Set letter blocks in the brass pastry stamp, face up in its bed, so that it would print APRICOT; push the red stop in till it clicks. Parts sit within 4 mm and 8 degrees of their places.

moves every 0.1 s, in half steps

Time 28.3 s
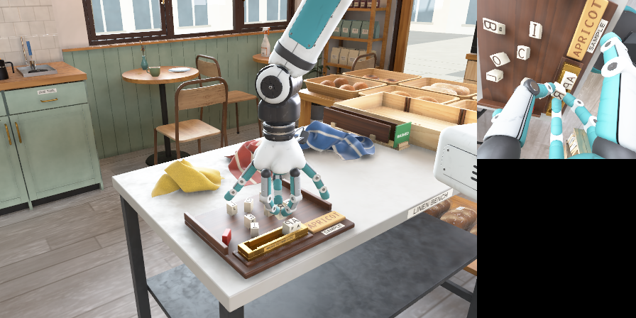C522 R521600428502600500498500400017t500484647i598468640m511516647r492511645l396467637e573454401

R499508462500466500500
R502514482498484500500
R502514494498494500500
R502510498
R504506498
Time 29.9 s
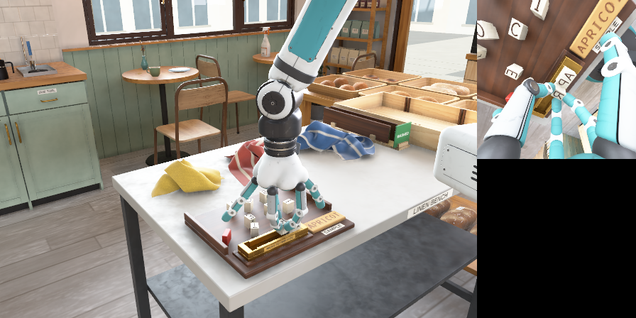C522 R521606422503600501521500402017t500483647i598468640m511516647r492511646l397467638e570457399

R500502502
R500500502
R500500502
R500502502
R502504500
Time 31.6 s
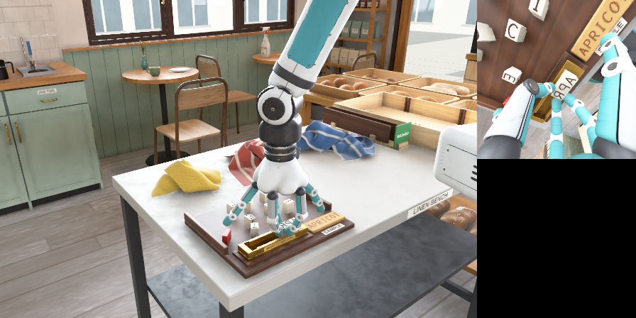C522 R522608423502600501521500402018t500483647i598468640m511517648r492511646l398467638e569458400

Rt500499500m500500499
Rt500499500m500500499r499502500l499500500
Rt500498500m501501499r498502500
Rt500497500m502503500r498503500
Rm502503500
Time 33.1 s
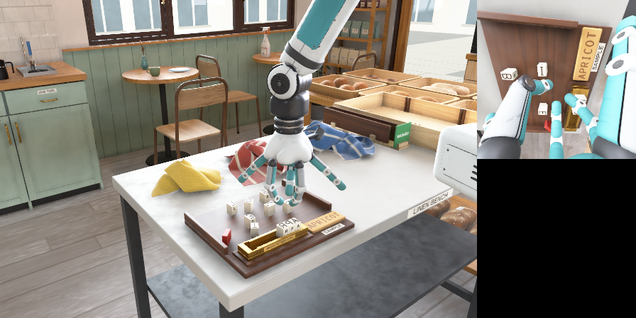C522 R527603443501600499475500403030t500477647i613463629m514519647r487519647l389464630e576457410

R519498560502542502500
R513498538502528502500
R508498518502514502500
R504498506
hold
hold
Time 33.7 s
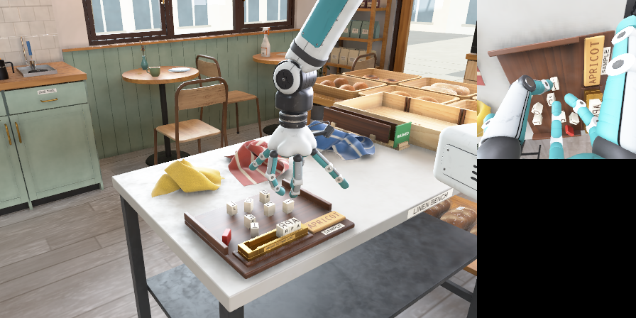C522 R530603453500600500453500411030t500477647i613463629m514519647r486519647l387463629e578458415

hold
R502504498
R502512498
R502522498
R502528500
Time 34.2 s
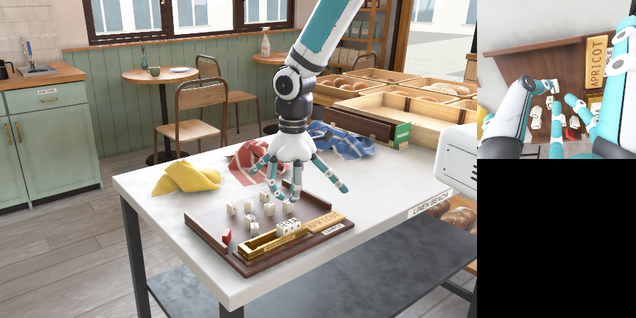C522 R530606453500600500454500411030t500477647i613463629m514519647r486519647l387463629e577460415

R502528500
R502524500t500502500m499498500r501498500
R502516498t500506500m497496500r503496500
R502508498t500509500m495493500r505493500
Rt500506500m497496500r503496500
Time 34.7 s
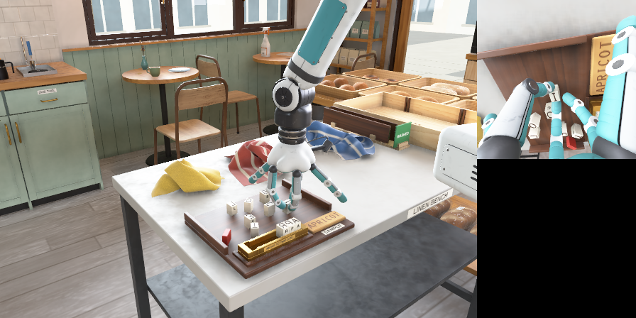C522 R530611453500600500454500411020t500482648i613463629m511514647r489516648l387463629e574464417

Rt500501499m496495499r500499499
Rt500503498m499499499r502497498
Rt500507497i497501503m498497498r504494497l503501503
Ri494502505l505502505
Ri494502505l506502505
Ri495502505l505502504
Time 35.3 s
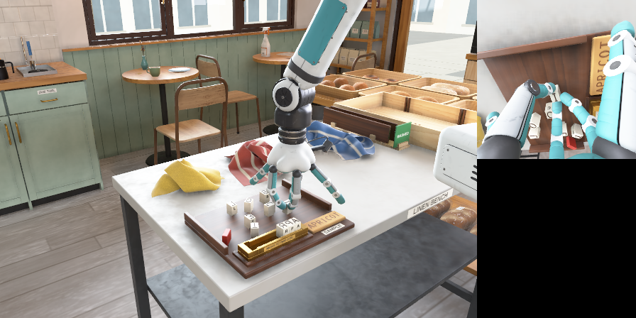C522 R530611453500600500454500411017t500484647i609464633m509512646r490516647l390464632e574464417

Ri494502505r503494497l503501503
R502496498i494502505m498499499l505502504
R502482498i496501503l505502504
R502464498l503501502
R502452498500502500500
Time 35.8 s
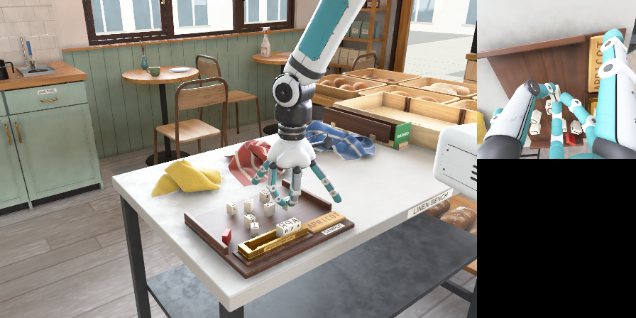C522 R530609453500600500454500411017t500484647i602467638m508512646r490516648l398467638e576461416

R502454494500506498500l501500501
R498464484500520500500r503493497l503501501
R492476472500536500500l502501501
R487488458500558500500l500500499
R483494446500574500500t500505498l501500501
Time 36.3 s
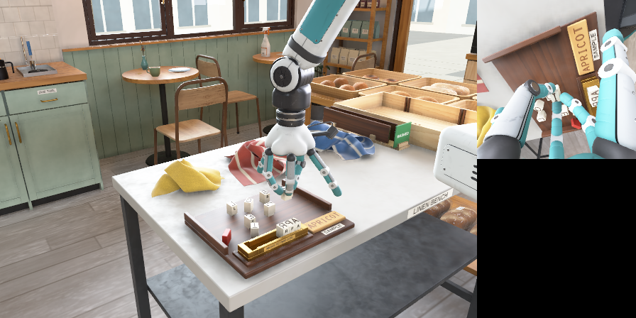C522 R528600449500600500437500422017t500484647i602467638m508512646r489516648l400468639e578456411

R483498438500582502500
R481498436502586502500
R481498436502586500500
R481498436500586500500
R481498438500586500500
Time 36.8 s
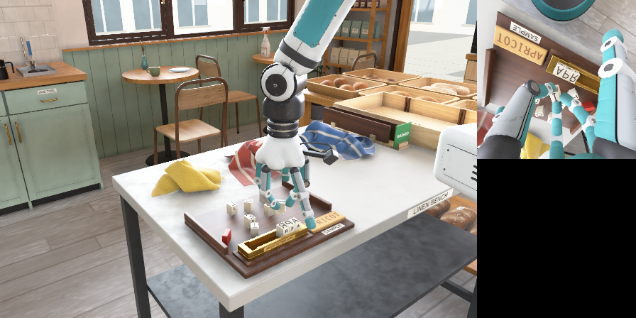C522 R522600431500600502400500496017t500484647i602467638m508512646r489516648l401468640e574454402

R483498440500584500500
R487500448500570500500
R489502460500554500500
R494510476500534500500
R498514488500516500500
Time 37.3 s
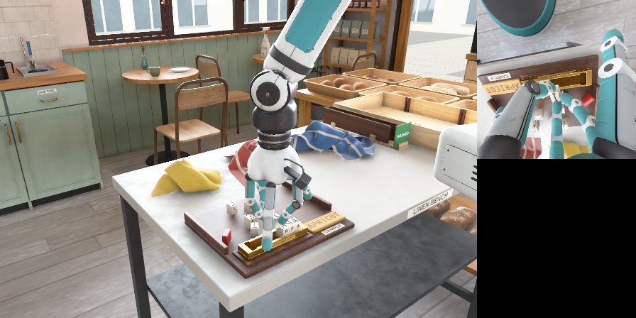C522 R518601419502600502414501551017t500484647i602467638m508512646r489516648l402468641e571455396

R502514496500506502500
R502510500
R504506500
hold
hold
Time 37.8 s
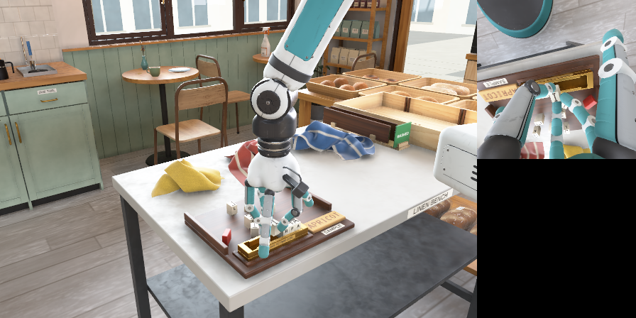C522 R518604419501600502415500553017t500484647i602467638m508512646r489516648l402468641e569456397

hold
Rt500505497m498500499l499500499
hold
hold
R504500500l501500500
R506504500502502498500
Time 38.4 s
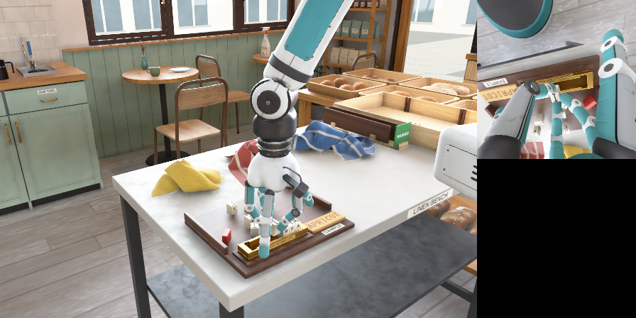C522 R518604419501600502415500553017t500484647i602467638m508512645r489516648l401468640e569456397

R508506500502504498500
R506504500
R502502500
R500502502
R500500502
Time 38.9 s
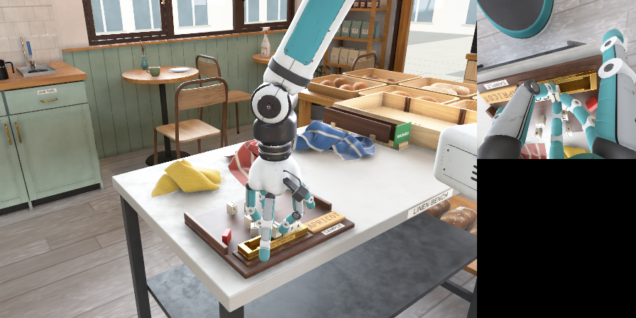C522 R518606419502600502416501555017t500484647i602467638m508512645r489516648l402468640e568457397

R500500502
R502502500
R502506500
R504508500t500504498m499500500l499500500
R504506498l498500499
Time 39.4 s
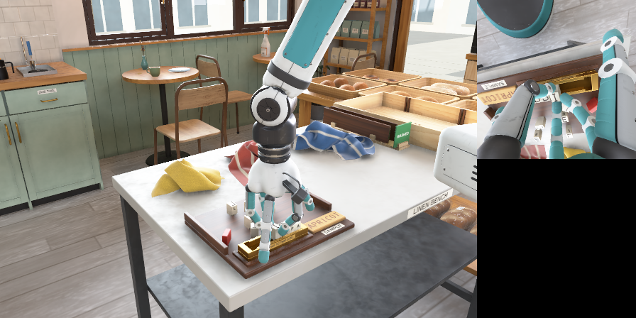C522 R518607420502600502416501555017t500484647i602467638m508512645r489516648l402468640e568458398

R504504498i501500499
R504502500l498499499
R506500500
Ri499500500
hold
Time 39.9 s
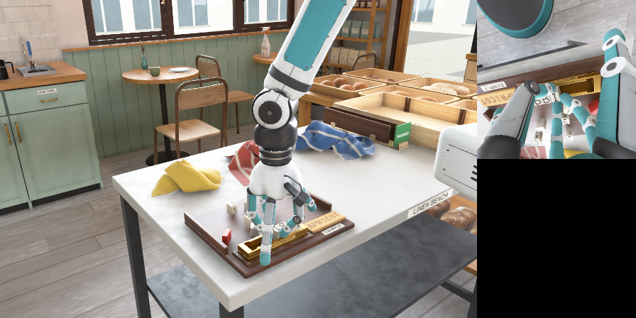C522 R519608420502600503416500555017t500484647i601467638m508512646r489516648l399467639e567459398

hold
Rt500502499m499500500r502496498
R502496500t500501500i501500500m499500500r500499500
Rt500499500m500501500r500501500
Rm501501500r500501500
Rt500499500m501501500r500501500
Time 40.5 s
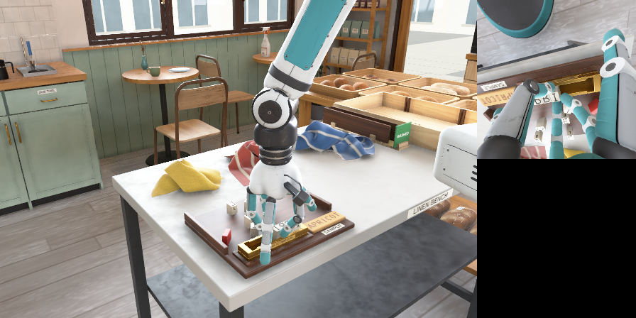C522 R519608420502600503416500555020t500482647i602467638m508513646r489518648l399467639e568459398

Rt500499500m501502500r499501500
Rt500496500m503504500r497503500
Rm502503500
R502490498t500497499i505498496m503503500r499500499l494498496
R502478498i508498494m502501501l491497493
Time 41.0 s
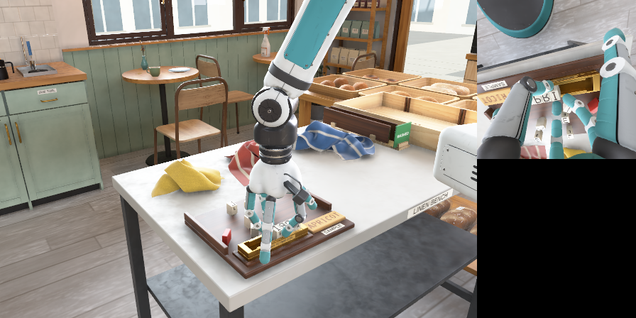C522 R519607420502600503416500555027t500478647i604466637m511517646r486519648l396466637e568458398

R502472502500496500500i509497493m502501501r501498499l491497493
R504474506500490500500i506498495
R502482516500474500500t500498500i503499497m501502500r499500499l496499496
R502490528498456500500m501502500
R503496540498436502500t500499500i502500498r499501500
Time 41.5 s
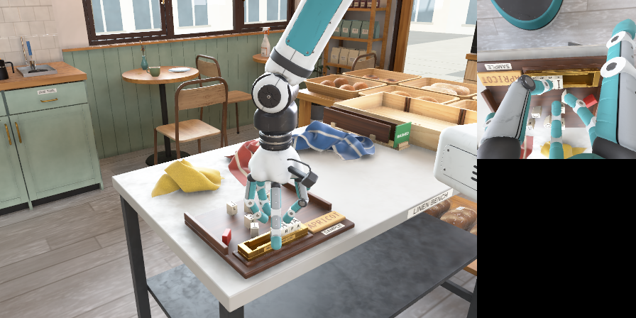C522 R519603423502600502407501538030t500477646i611464631m513518647r486518646l389464631e571456399

R503498550498422502500i503499497
R503498554500414500500l499500499
R501498556500412500500
R501498556498412500500
R503498556498412500500
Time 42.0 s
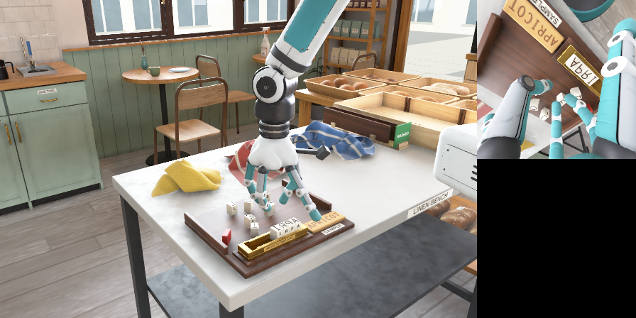C522 R519603438500600501407500462031t500477646i611464631m513519647r486519647l387464629e572458406

R503498552500414500500
R501498548500422500500
R503498538500438500500
R502498526500458500500
R502496514500476500500
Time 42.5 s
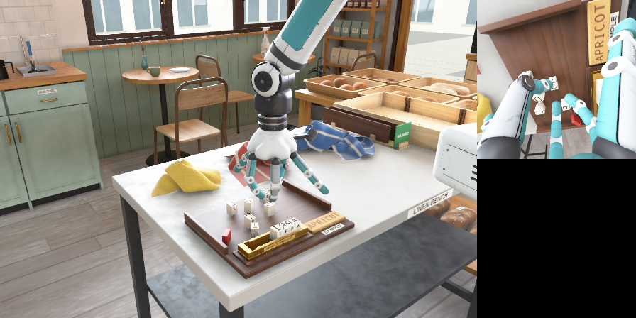C522 R519603450500600499449499414031t500477646i611464630m513519647r486519647l387464629e573461412

R502498504502490500500
R502498500
R502498498500500500500
hold
hold
